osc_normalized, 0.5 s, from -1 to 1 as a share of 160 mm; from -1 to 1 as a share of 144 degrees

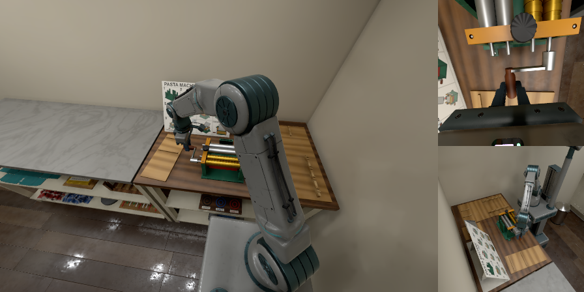R 449 381 106, 1 -1 -100, -100 -1 -1, 20. Base. Camera 1 162 657, 65 9 -75, 14 -99 0

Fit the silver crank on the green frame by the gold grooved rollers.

[-0.002, -0.031, -0.002, 0.000, 0.000, 0.000, 1.00, 0.000, 0.000, 0.000]
